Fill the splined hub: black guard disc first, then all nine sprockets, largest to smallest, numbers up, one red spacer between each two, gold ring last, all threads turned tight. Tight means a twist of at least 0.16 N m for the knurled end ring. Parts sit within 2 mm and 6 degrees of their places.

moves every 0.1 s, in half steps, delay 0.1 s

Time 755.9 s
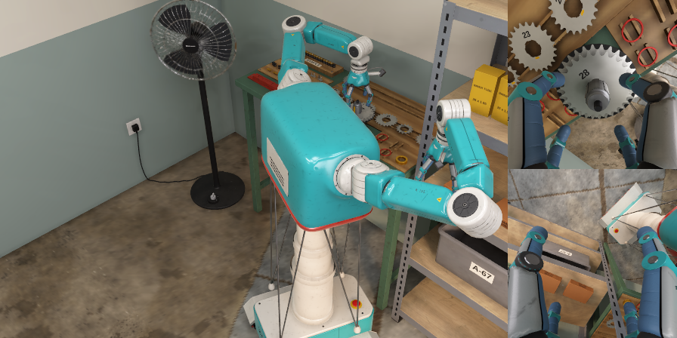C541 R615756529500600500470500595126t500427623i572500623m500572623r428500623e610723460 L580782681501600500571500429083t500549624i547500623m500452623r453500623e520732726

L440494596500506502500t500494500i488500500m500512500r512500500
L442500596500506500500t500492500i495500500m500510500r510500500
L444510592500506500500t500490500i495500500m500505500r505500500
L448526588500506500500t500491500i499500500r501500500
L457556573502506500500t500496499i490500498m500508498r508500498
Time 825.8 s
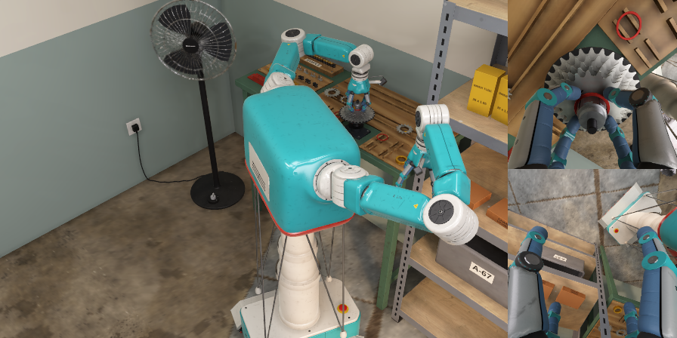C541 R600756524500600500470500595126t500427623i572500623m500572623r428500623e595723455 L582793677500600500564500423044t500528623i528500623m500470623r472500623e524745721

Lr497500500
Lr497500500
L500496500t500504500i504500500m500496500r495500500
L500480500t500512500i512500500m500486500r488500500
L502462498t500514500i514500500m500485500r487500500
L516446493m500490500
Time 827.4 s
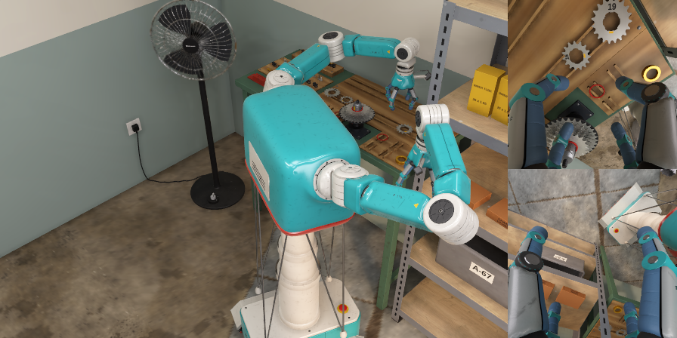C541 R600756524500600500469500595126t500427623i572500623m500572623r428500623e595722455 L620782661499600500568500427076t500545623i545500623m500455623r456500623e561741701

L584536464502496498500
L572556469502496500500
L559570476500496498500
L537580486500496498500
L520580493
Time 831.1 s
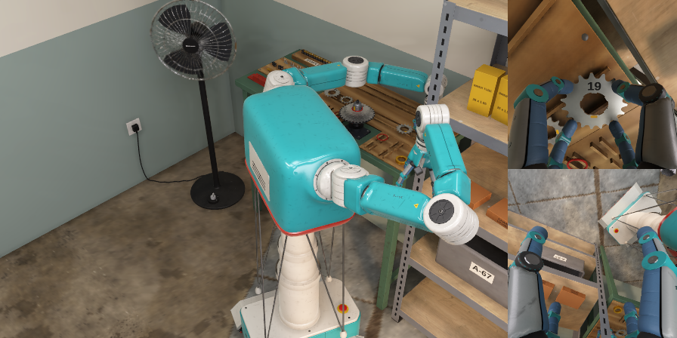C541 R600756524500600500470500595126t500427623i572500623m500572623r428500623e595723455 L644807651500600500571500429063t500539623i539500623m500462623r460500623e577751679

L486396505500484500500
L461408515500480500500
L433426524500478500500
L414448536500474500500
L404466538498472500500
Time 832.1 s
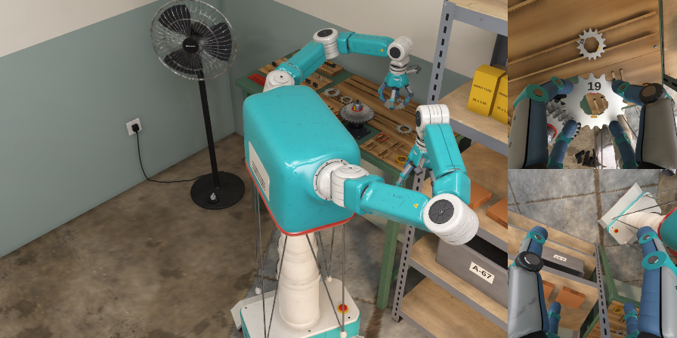C541 R600756524500600500469500595126t500427623i572500623m500572623r428500623e595723455 L610781665501600500593499464063t500539623i539500623m500462623r460500623e552740708

L408498536500474500500
L424498529500476500500
L439498522498480502500
L455498517498484502500
L465498512500490500500
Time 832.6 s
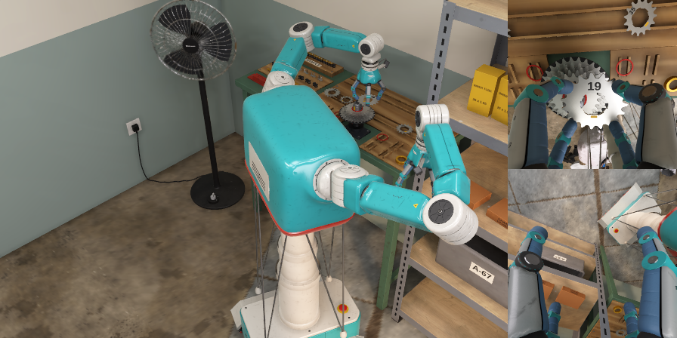C541 R600756524500600500470500595126t500427623i572500623m500572623r428500623e595723455 L587781674500600500599500487063t500539623i539500623m500462623r460500623e529737719

L473500510500496500500
L476506508
L482512507
L490516505
L496510500
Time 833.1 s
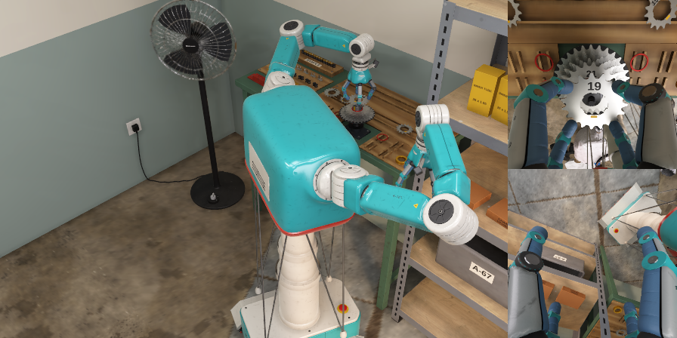C541 R600756524500600500469500595126t500427623i572500623m500572623r428500623e595723455 L581784677500600499600500491063t500539623i539500623m500462623r460500623e523737721

hold
hold
hold
L498498500
L500502500502498500500
L500508502
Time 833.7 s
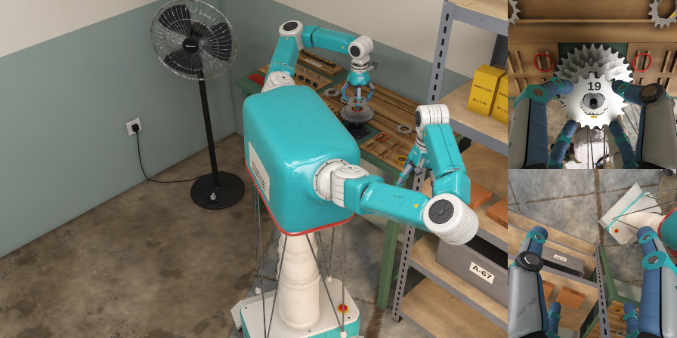C541 R600756524500600500469500595126t500427623i572500623m500572623r428500623e595723455 L581785677500600500600500491063t500539623i539500623m500462623r460500623e523737721

L498510500
L498510500
L498508500
L500508500
L500508500
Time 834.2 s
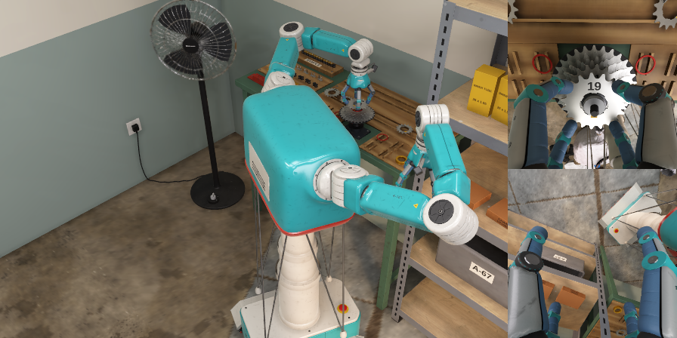C541 R600756524500600500470500595126t500427623i572500623m500572623r428500623e595723455 L581788677500600500600500491063t500539623i539500623m500462623r460500623e523739721

L498510500
L498514500
L500510500
L500508500
L498508500
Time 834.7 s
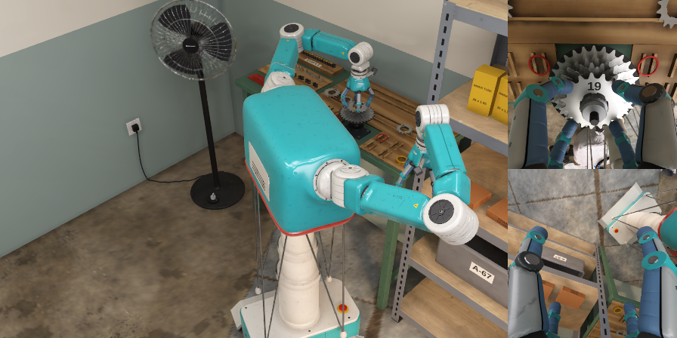C541 R600756524500600500470500595126t500427623i572500623m500572623r428500623e595723455 L581791677500600500600500491063t500539623i539500623m500462623r460500623e523740721

L498508500
hold
hold
L498498500
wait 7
Lt500486497r522500495
Lt500490498i485500497m500514497r516500497
Lt500499500i497500500m500502500r505500500
Lt500506500i506500500m500493500r495500500
Lt500508500i508500500m500491500r494500500
Lt500508500i509500500m500489500r492500500
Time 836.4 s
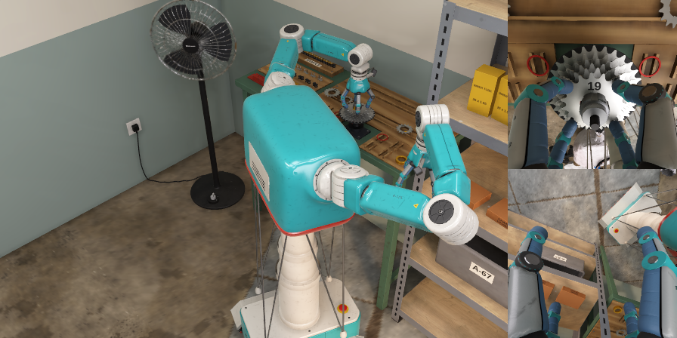C541 R600756524500600500469500595126t500427623i572500623m500572623r428500623e595723455 L581792677500600500600500491064t500540623i539500623m500462623r460500623e523740721

Lt500504500m500494500r493500500
Lt500501500i502500500m500498500r497500500
L500494498t500496500i496500500m500504500r504500500
L500480500500498500500t500488500i488500500m500512500r512500500
L498462502500496500500t500488500i488500500m500512500r512500500
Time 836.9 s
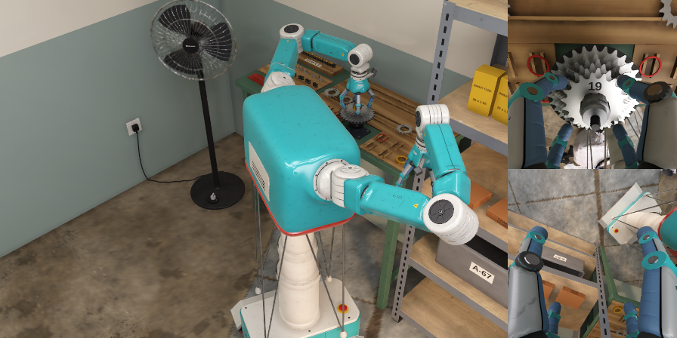C541 R600756524500600500470500595126t500427623i572500623m500572623r428500623e595723455 L581792677500600500600500491077t500545623i545500623m500455623r454500623e523740721

L479450511500486500500t500489500i489500500m500511500r512500500
L454446525500474500500t500497499i494500499m500505499r506500499
L428462539500466500500t500498500i498500500m500502500r502500500
L411486550500460500500t500497499i496500499m500504499r504500499
L405504554500456500500t500492498i489500497m500512497r511500497
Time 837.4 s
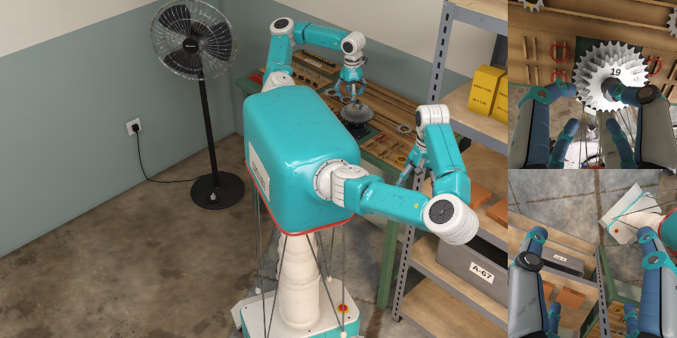C541 R600756524500600500469500595126t500427623i572500623m500572623r428500623e595723455 L572782682500600500600500508054t500534622i533500623m500466623r466500623e512733722

L409514550500454500500t500500501i498500500m500501500r502500500
L434546536500454500500t500495499i492500498m500508498r508500498
L463582520500456500500t500503502i505500502m500495502r495500502
L487600511500460500500t500502501
L494596504500466500500r495500502
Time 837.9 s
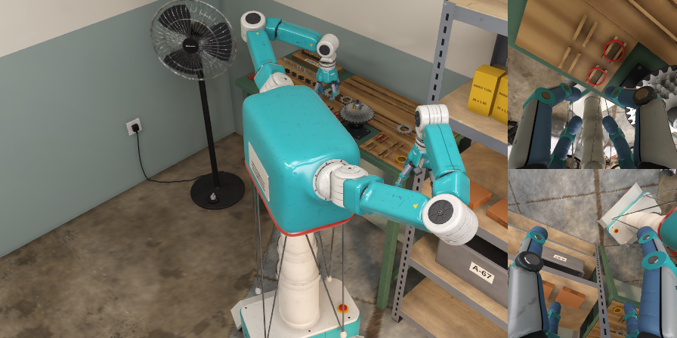C541 R600756524500600500469500595126t500427623i572500623m500572623r428500623e595723455 L553795693500600500586500551044t500529623i528500622m500472622r472500622e487725718

L496576500500476500500
L498554500500488500500
L500528500
hold
hold
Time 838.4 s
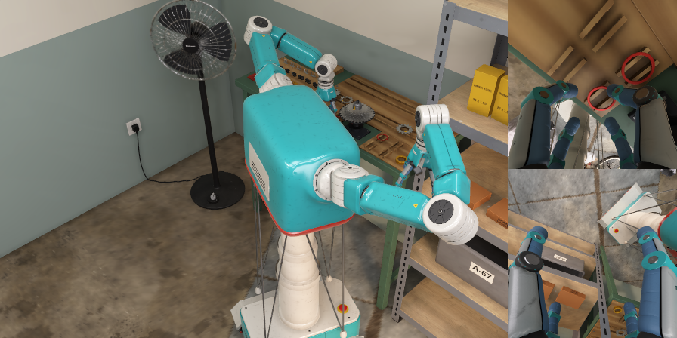C541 R600756524500600500469500595126t500427623i572500623m500572623r428500623e595723455 L553810694500600499577501564050t500532623i532500623m500468623r468500623e490730720

hold
L502506498
L508516493502498500500
L509522491
L511522491
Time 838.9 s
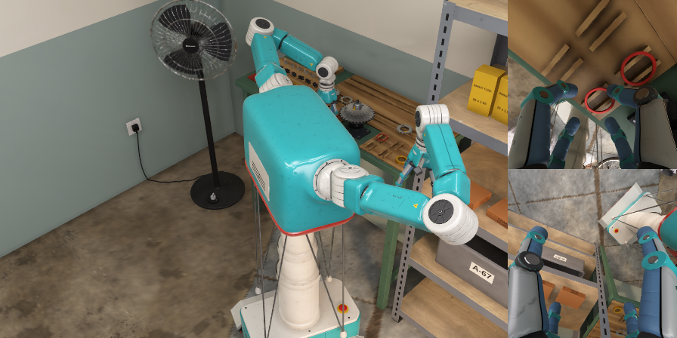C541 R600756524500600500470500595126t500427623i572500623m500572623r428500623e595723455 L554813693500600500577500564050t500532623i532500623m500468623r468500623e493733721

L510520493
L506516496
L502508498
hold
hold
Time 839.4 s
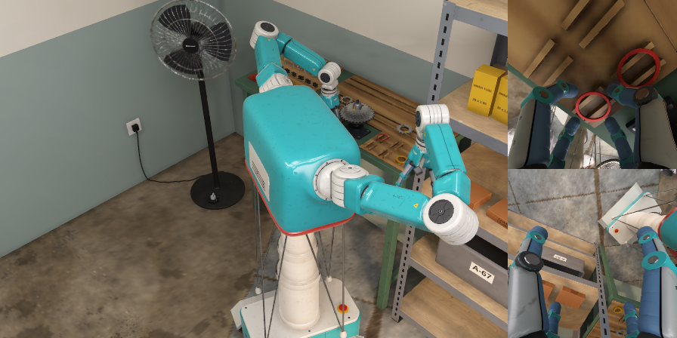C541 R600756524500600500470500595126t500427623i572500623m500572623r428500623e595723455 L556817692500600500577500564050t500532623i532500623m500468623r468500623e496737722

Lt500495500i496500500m500504500r505500500
Lt500488500i488500500m500512500r512500500
Lt500490500i490500500m500510500r510500500
Lt500496498i493500498m500507498r507500498
hold
Lt500498498
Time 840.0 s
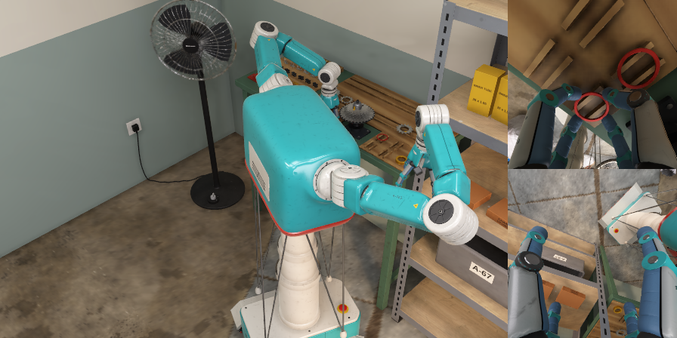C541 R600756524500600500469500595126t500427623i572500623m500572623r428500623e595723455 L556817692500600500577500564040t500526623i527500623m500473624r474500624e495736722

Li496500498
Lr504500498
hold
L498496500
L492482503
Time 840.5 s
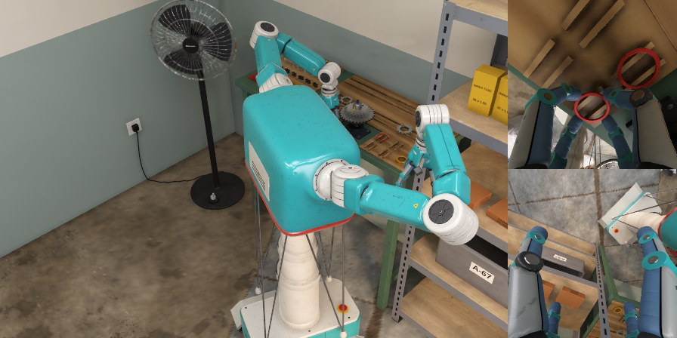C541 R600756524500600500469500595126t500427623i572500623m500572623r428500623e595723455 L555817692500600500577500564040t500526623i527500623m500473623r474500623e495736722

L486462507
L485436509
L486414507
L494398502
L502392498
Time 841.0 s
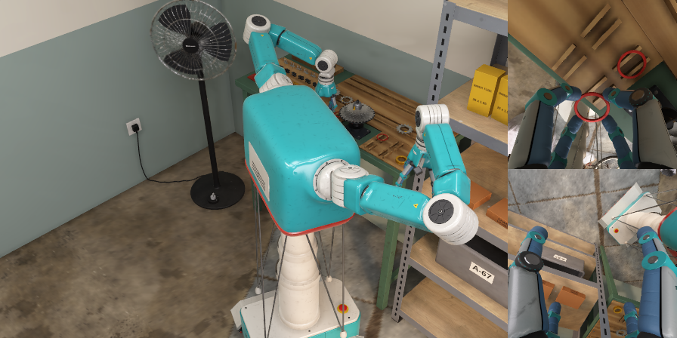C541 R600756524500600500470500595126t500427623i572500623m500572623r428500623e595723455 L553802693500600501577500564040t500526623i527500623m500473623r474500623e489728719

L517396489498500500500
L537410478
L564446464e584532526
L583482454e618542526
L581498455e617542516
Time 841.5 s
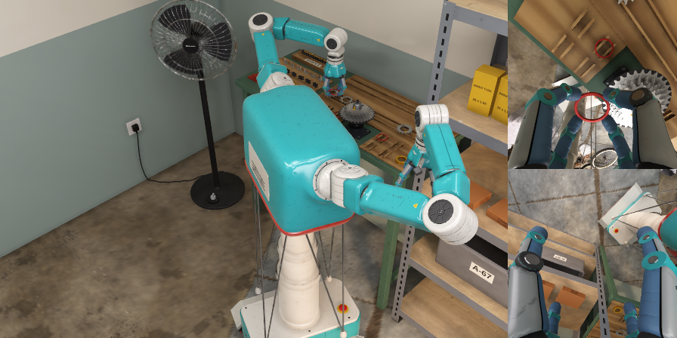C541 R600756524500600500469500595126t500427623i572500623m500572623r428500623e595723455 L563781687500600500577500564040t500526623i527500623m500473623r474500623e495727720

L567500459e597536506
L550500469e570522499
L539500477
L529500484
L523502486
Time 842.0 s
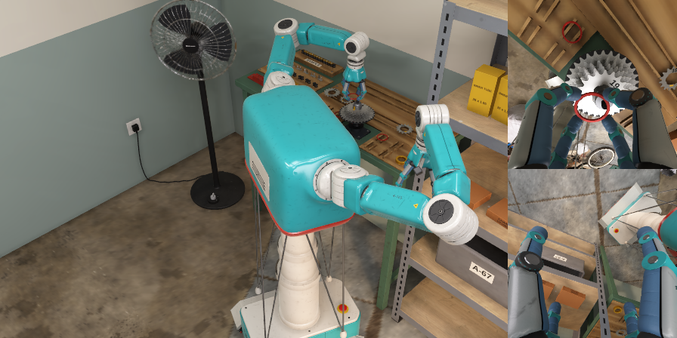C541 R600756524500600500470500595126t500427623i572500623m500572623r428500623e595723455 L578782679500600500577500564040t500526623i527500623m500473623r474500623e518735721

L515510489
L510518493
L504522498
L500520500
L498512500
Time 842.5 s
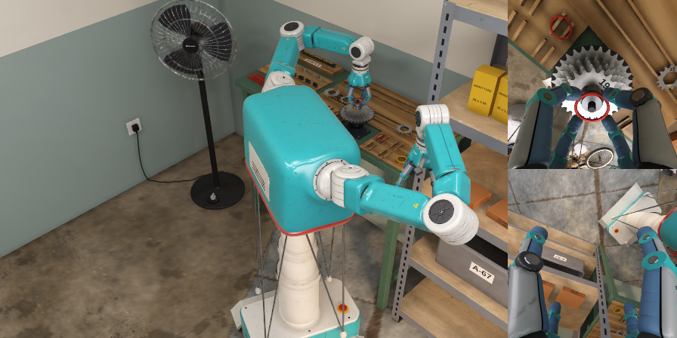C541 R600756524500600500469500595126t500427623i572500623m500572623r428500623e595723455 L581786677500600500577500564040t500526623i527500623m500473623r474500623e524738721

hold
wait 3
L500500498
L500504498
L498508498
L498508500
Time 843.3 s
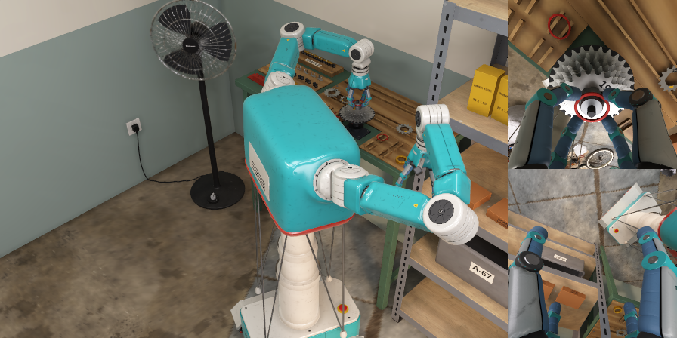C541 R600756524500600500469500595126t500427623i572500623m500572623r428500623e595723455 L582788677500600500577500564040t500526623i527500623m500473623r474500623e524739721

L498508500
L500508500
L498510498
L498510500t500497499i496501499r504501499
hold
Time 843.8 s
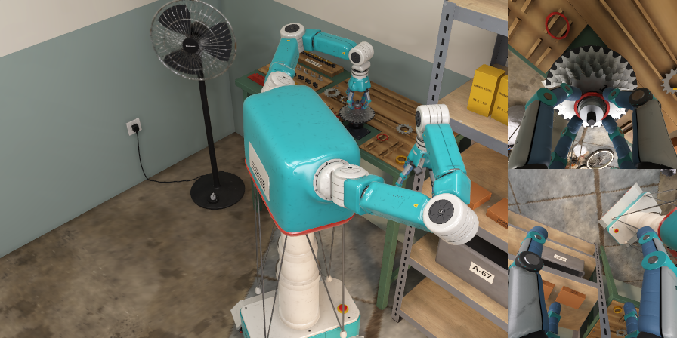C541 R600756524500600500469500595126t500427623i572500623m500572623r428500623e595723455 L581791677500600500577500564040t500526623i527500623m500473623r474500623e524740721

hold
L500498498
hold
hold
L498498500i497501499m500504499r503501499
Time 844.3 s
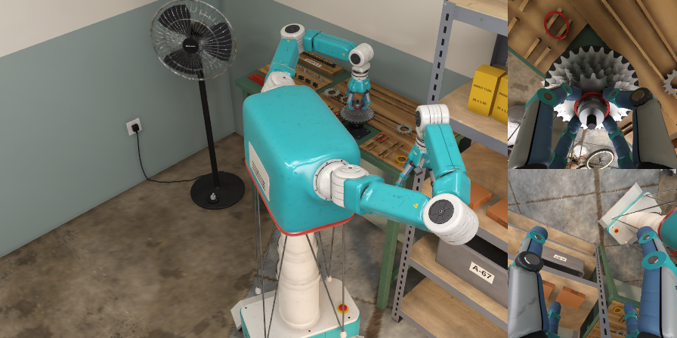C541 R600756524500600500470500595126t500427623i572500623m500572623r428500623e595723455 L582792677500600500577500564039t500526623i527500623m500473623r474500623e524740721

Lt500499500i499500500m500501500r501500500
Lt500501500i501500500m500499500r499500500
Lt500502500i502500500m500498500r498500500
Lt500503500i503500500m500497500r497500500
hold
Lt500502500i502500500
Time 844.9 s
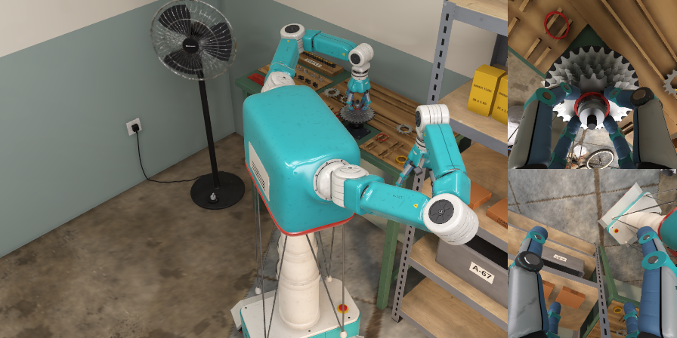C541 R600756524500600500470500595126t500427623i572500623m500572623r428500623e595723455 L581792677500600500577500564044t500529623i529500623m500471623r472500623e524740721

Lm500498500r498500500
L500496500t500503500i503500500m500496500r496500500
L500482500t500511500i511500500m500486500r486500500
L498464502m500488500r488500500
L493450520t500508500m500492500r492500500
L487446545
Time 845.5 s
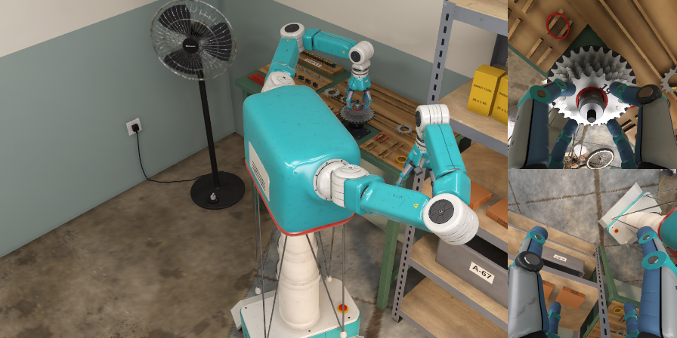C541 R600756524500600500470500595126t500427623i572500623m500572623r428500623e595723455 L581787677500600500577500564066t500539623i538500623m500460623r460500623e522738721

L481464573
L476486592
L475496600
L475498602
L475498602
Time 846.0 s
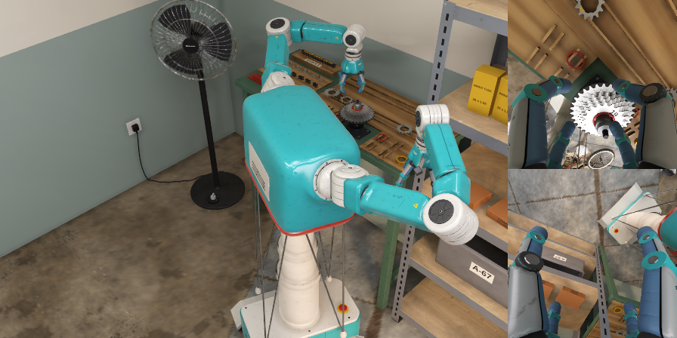C541 R600756524500600500469500595126t500427623i572500623m500572623r428500623e595723455 L576781699500600500577500564068t500541623i541500623m500459623r459500623e506733722

L475500602
L475504602
L475512600
L474522596
L476534592
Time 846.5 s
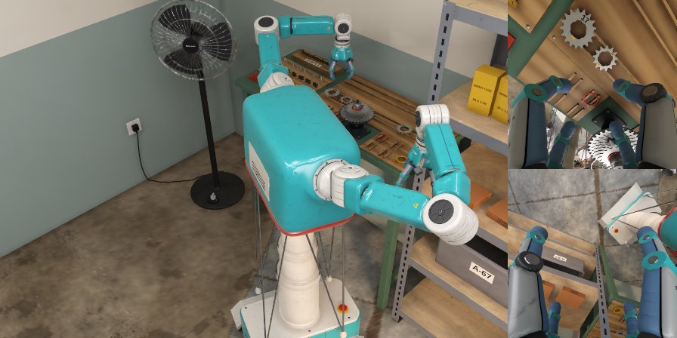C541 R600756524500600500470500595126t500427623i572500623m500572623r428500623e595723455 L570784726500600499577500564068t500541623i541500623m500459623r459500623e497731721

L479552582
L485570569
L489580547
L494582526
L497568510
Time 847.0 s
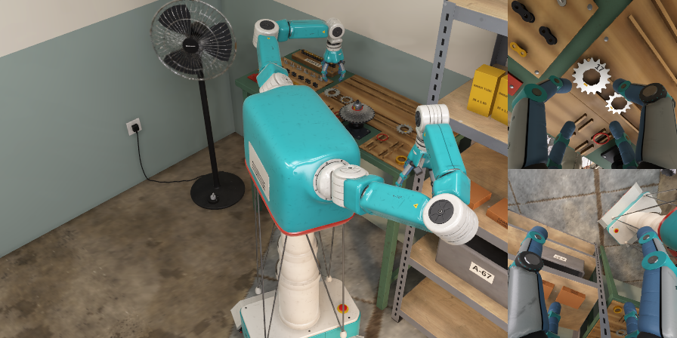C541 R600756524500600500470500595126t500427623i572500623m500572623r428500623e595723455 L566801744500600499577500564068t500541623i541500623m500459623r459500623e498737722

L498548502
L498524498
hold
hold
hold
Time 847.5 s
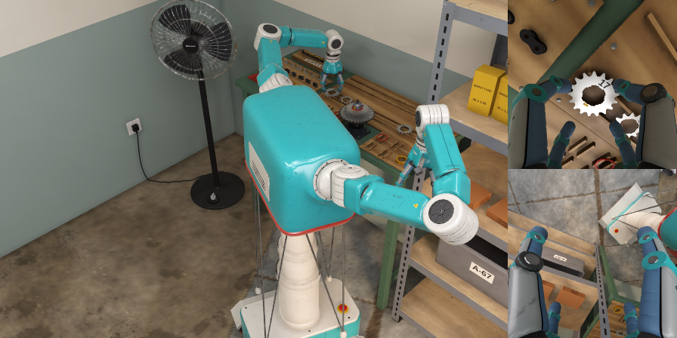C541 R600756524500600500470500595126t500427623i572500623m500572623r428500623e595723455 L566810745500600500577500564068t500541623i541500623m500459623r459500623e499739723

L500510498500502500500e504498500
L500524496500504500500
L500528496
L500524498
L498514498
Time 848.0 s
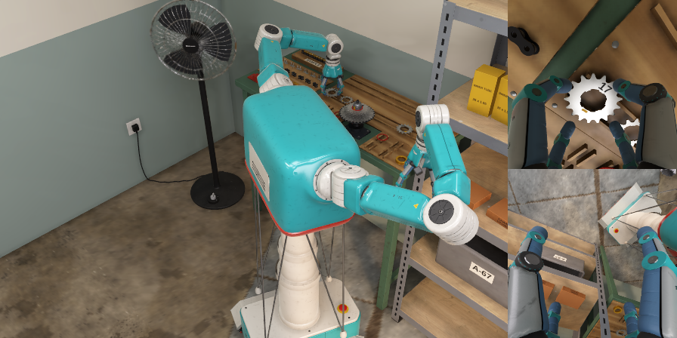C541 R600756524500600500470500595126t500427623i572500623m500572623r428500623e595723455 L566815744500600500578500563068t500541623i541500623m500459623r459500623e500740723

hold
hold
Lt500496500m500504500r504500500
L500500500t500489500m500511500r511500500
Lt500495499i492500499m500508499r508500499
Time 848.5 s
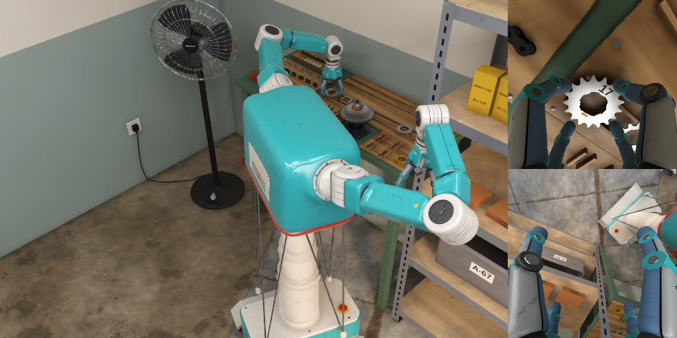C541 R600756524500600500469500595126t500427623i572500623m500572623r428500623e595723455 L566817744500600500578500563064t500539623i541500623m500462623r462500623e500741723

Lt500495499i490500499m500507499r507500499
Lt500494498i486500498m500510498r510500498
Lt500493499i486500498m500511498r511500498
L498504500t500492498i485500497m500512497r512500497
Lt500491498i483500497m500514497r514500497
Lt500490497i482500496m500515496r515500496
Lt500489497i480500495m500517495r516500495
Lt500488497i479500495m500518495r518500495
Lt500487496i478500494m500519494r519500494
L498506500500500500500t500486496i476500494m500521494r520500494
L498502500
L498488500
L498466500
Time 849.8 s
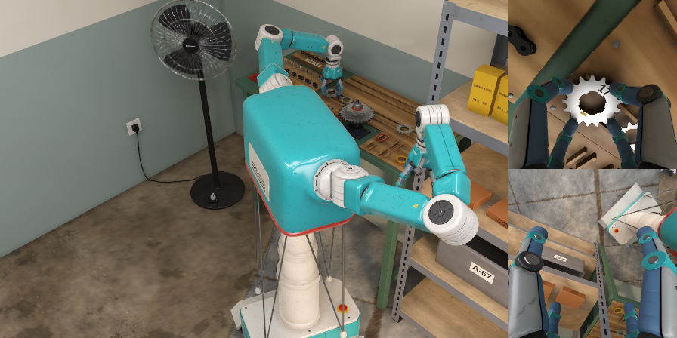C541 R600756524500600500470500595126t500427623i572500623m500572623r428500623e595723455 L566816744500600500578500563057t500535623i538500623m500465623r465500623e500740723

L500434500
L500410498
L502398494500502500500
L503396484
L509408457500504500500
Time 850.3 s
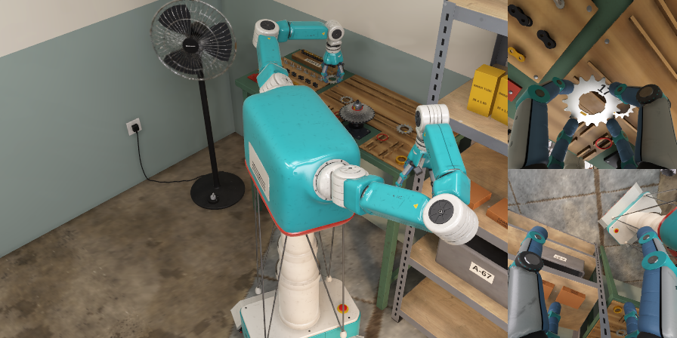C541 R600756524500600500470500595126t500427623i572500623m500572623r428500623e595723455 L566796743500600500578500562057t500535623i538500624m500465623r465500623e497735722

L515428429500504500500
L520452408500504500500
L523468400500504500500
L525482394498506500500
L525490394498506500500
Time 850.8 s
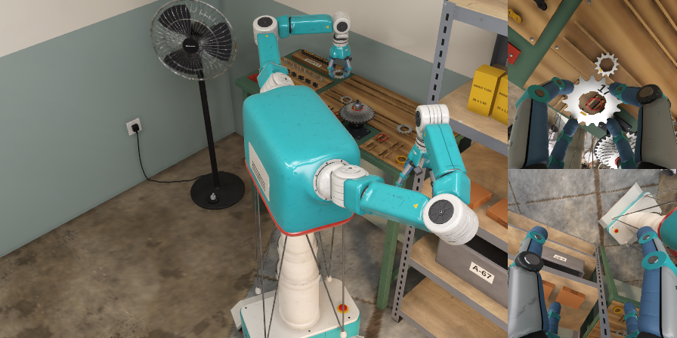C541 R600756524500600500470500595126t500427623i572500623m500572623r428500623e595723455 L572782719500600500581500559057t500535623i538500624m500465623r465500623e499731721

L525496394500506500500
L523498394500504500500e546506503
L523498396498504500500
L521498400498504500500
L518498417500504500500
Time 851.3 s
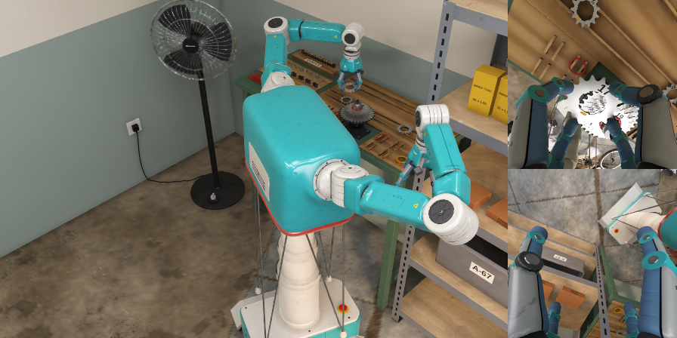C541 R600756524500600500469500595126t500427623i572500623m500572623r428500623e595723455 L578781691500600500584500555057t500535623i538500624m500465623r465500623e512734722

L514498435500504500500
L511498451
L508498463498502500500
L506500470
L504504474
